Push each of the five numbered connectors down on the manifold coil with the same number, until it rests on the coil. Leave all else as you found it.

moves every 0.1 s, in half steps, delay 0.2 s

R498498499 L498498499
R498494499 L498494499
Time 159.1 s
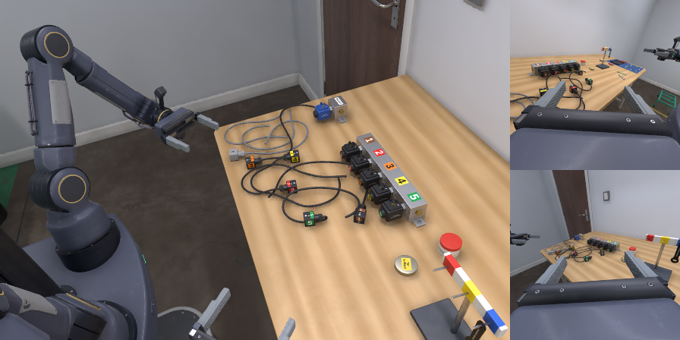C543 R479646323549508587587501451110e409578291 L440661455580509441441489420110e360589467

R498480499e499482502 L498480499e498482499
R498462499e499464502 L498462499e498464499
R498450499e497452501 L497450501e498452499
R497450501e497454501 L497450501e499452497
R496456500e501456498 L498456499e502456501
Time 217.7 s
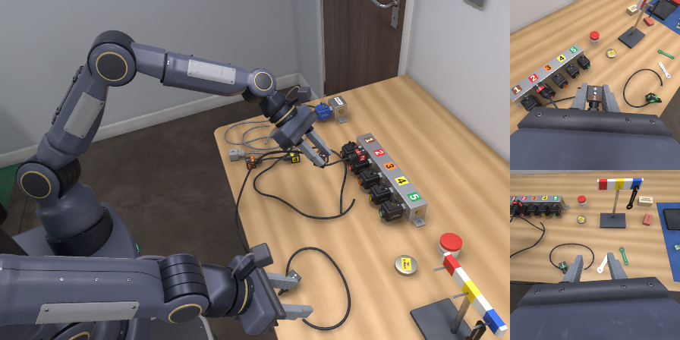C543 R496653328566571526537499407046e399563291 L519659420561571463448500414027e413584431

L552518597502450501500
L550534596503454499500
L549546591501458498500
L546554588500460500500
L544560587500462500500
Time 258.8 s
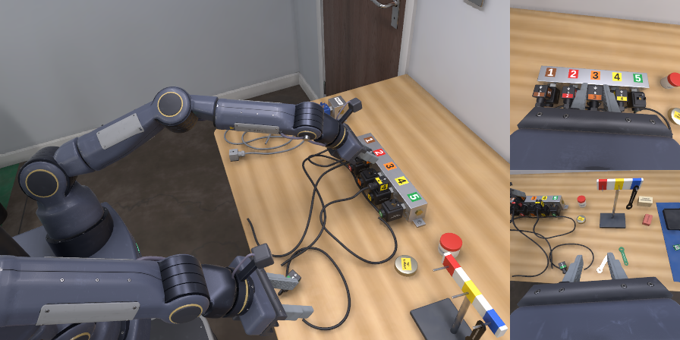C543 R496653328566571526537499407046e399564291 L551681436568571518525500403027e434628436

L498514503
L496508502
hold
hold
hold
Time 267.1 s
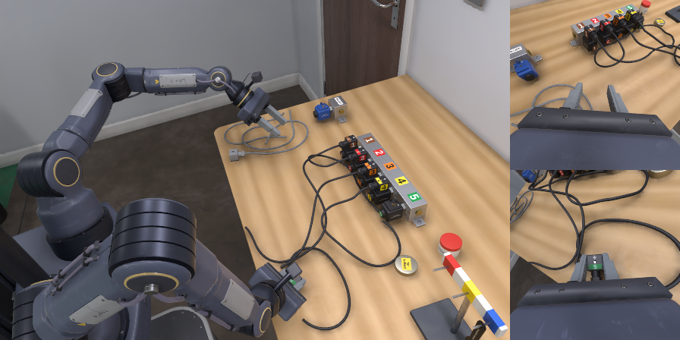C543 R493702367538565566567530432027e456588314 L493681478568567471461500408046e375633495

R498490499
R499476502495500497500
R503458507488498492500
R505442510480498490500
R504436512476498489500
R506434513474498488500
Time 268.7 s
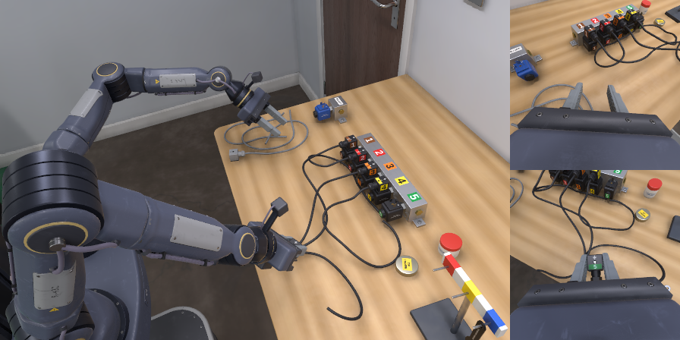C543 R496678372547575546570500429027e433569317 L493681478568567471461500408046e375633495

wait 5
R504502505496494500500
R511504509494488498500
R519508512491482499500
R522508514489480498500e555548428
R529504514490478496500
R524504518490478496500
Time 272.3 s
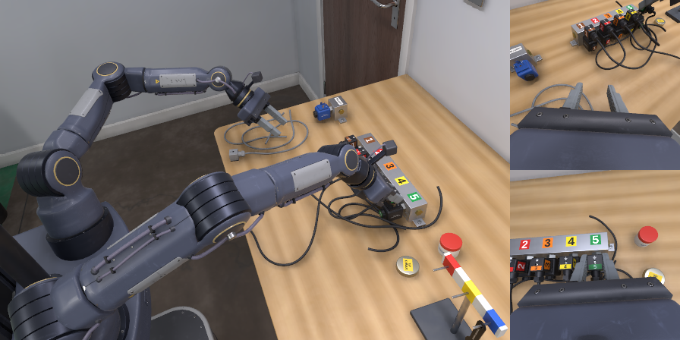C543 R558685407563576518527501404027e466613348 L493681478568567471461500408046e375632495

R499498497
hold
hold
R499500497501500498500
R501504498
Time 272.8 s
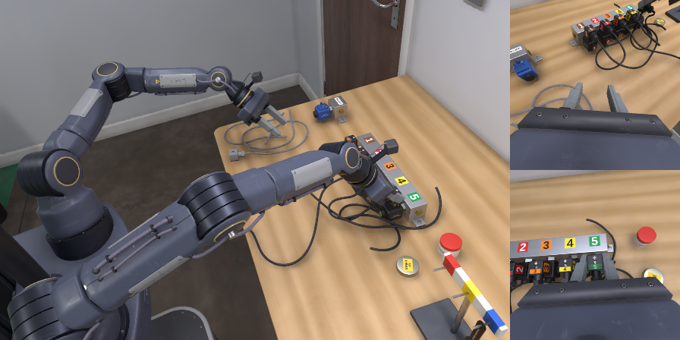C543 R559685407563576517526500403027e466614349 L493681478568567471461500408046e375632495

R502508497501502498500
R501512498
R499514497
R498518499
R499526497
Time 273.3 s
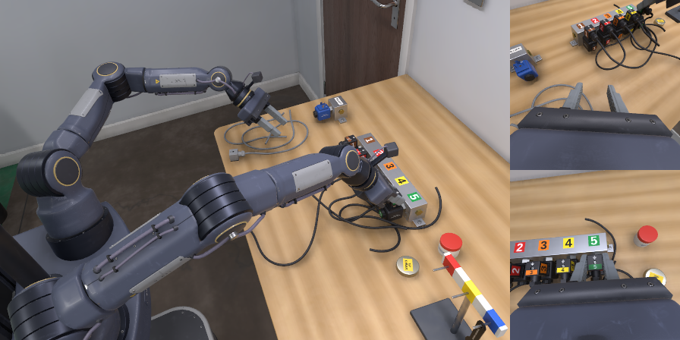C543 R559687407564575517525500403027e466615349 L493681478568567471461500408046e375632495

R499534497
R499536497
R499536497e503522514
R499526497
R498512496
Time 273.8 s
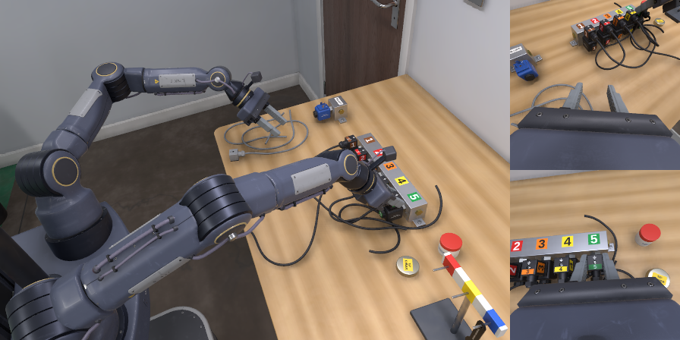C543 R559690407565574517525501403028e466616350 L493681478569567471461500408046e375633495

R498504496
R498496496
L497496498
R498494496
hold
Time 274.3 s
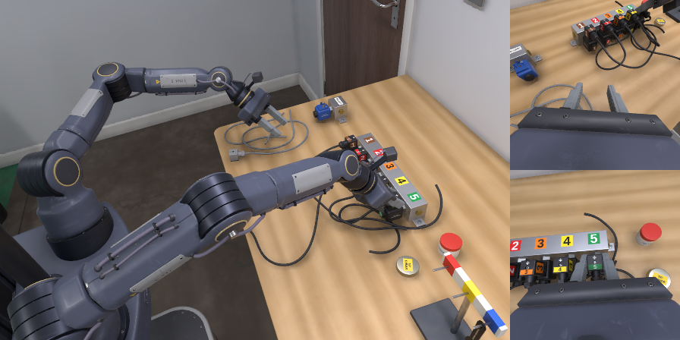C543 R559690407564575517525500403027e466616350 L493681478568567471461500408046e375633495

hold
R499494497498500499519
hold
hold
hold
hold
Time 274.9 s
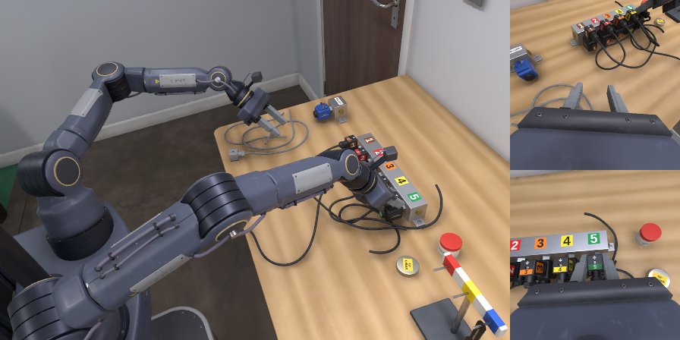C543 R560689407564575517525500403033e466616350 L493681478568567471461500408046e375632495

R497502498
R497500498
R495494497
R495484497
R493466496
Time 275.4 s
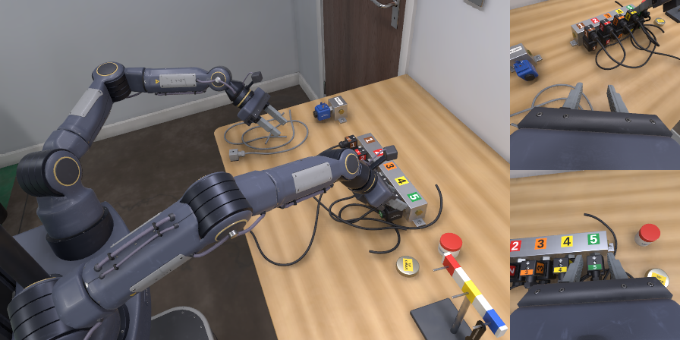C543 R559689407564575516525500403046e466616350 L493681478568567471461500408046e375632495

R487448494
R475436487
R464432479
R447440464
R433446452
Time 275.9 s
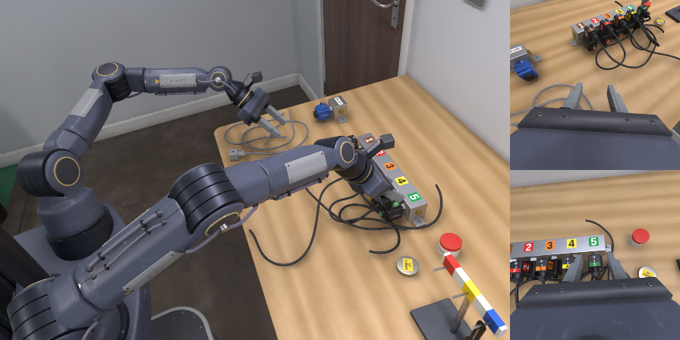C543 R556678405564575516525500403046e464608348 L493681478568567471461500408046e375633495

R427452446
R426456448e448424462
R428458449e445432463
R430460453e448442462
R450472463
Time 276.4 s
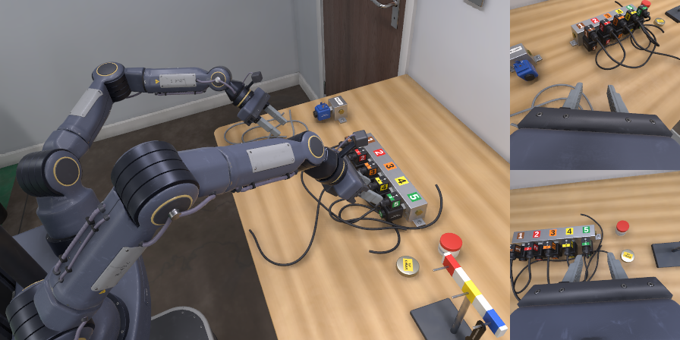C543 R539665394564575517525500403046e452586337 L493681478568567471461500408046e375633495

R469484478
R486494489
hold
hold
hold
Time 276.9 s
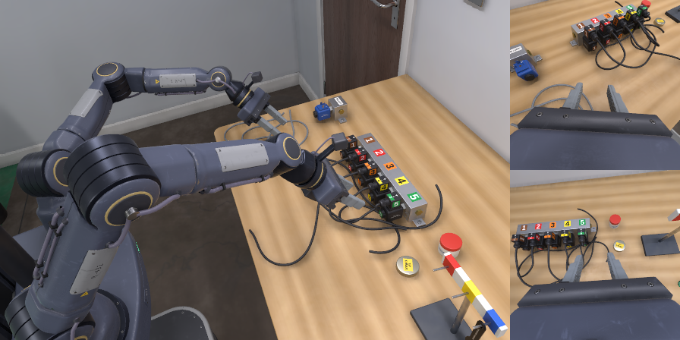C543 R530660388564575516525500403046e443576330 L493681478568567471461500408046e375633495

hold
hold
hold
hold
hold
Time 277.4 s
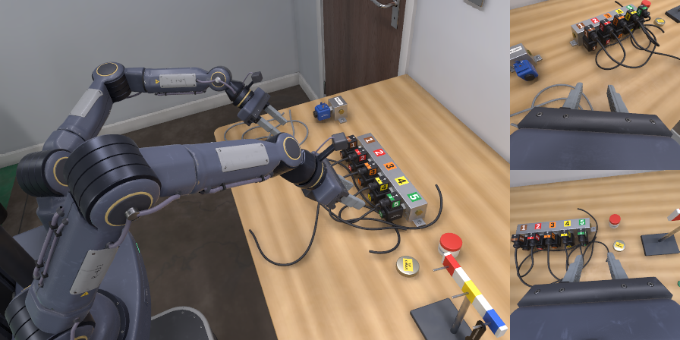C543 R530660388564575516525500403046e443576330 L493681478568567471461500408046e375633495

hold
hold
hold
hold
hold
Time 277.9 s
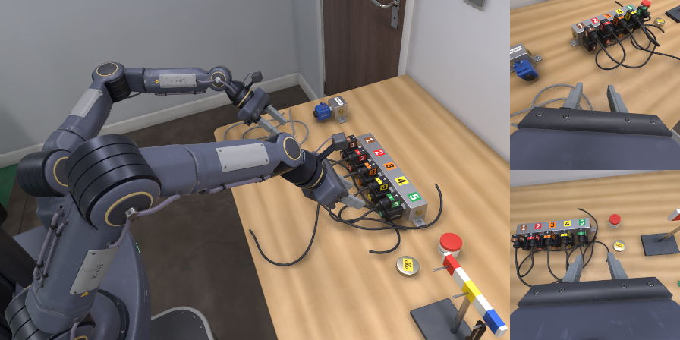C543 R530660388564575516525500403046e443576330 L493681478568567471461500408046e375633495

done
